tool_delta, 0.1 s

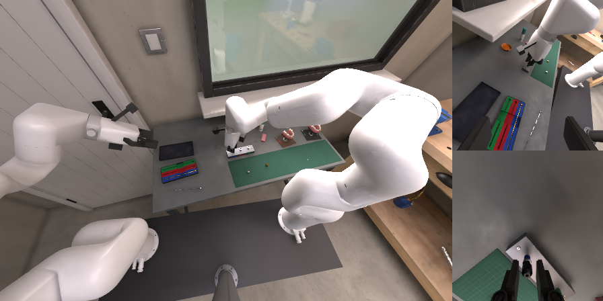R 35 625 461, 0 100 0, 41 0 91, 23. L -277 434 355, 75 62 23, 54 -36 -76, 89. Camera 694, 0 82 57, 100 0 0

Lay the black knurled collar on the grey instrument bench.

R501500500500500559500
